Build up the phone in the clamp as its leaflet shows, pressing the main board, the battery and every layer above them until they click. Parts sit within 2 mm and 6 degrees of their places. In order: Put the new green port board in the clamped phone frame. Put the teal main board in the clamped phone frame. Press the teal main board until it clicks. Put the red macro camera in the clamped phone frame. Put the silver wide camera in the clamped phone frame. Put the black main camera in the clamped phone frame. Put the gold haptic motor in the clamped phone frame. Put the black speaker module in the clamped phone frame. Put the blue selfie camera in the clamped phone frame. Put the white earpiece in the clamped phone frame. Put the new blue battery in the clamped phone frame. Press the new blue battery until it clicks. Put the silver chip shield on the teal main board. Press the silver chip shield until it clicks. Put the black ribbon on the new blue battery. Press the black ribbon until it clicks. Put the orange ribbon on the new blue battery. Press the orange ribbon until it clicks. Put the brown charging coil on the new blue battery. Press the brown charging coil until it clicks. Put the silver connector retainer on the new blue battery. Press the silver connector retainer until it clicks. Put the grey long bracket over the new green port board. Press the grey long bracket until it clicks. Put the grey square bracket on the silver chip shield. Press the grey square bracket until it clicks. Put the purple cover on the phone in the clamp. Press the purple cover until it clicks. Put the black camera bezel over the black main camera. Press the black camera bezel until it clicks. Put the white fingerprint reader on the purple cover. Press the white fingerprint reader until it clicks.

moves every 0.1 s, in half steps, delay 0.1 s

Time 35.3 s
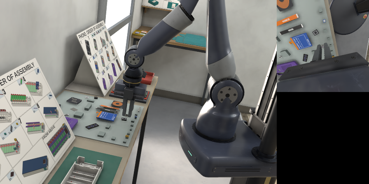C523 R506634517500600499598500480011e555506508

R481500604
R478500604
R479500601
R480500603
R481502604
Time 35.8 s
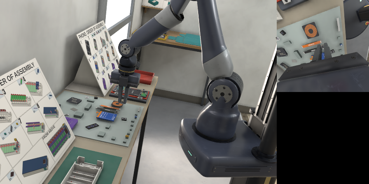C523 R500634545500600499598500480011e550510521

R480502603
R481500604
R482498602
R480500600
R480504593
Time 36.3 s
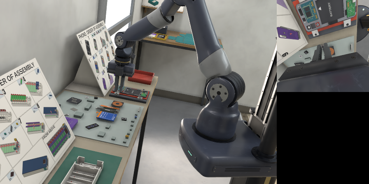C523 R495634573500600499598500480011e545518535

R483508586
R489518556
R496526527
R500520507501498502500
hold
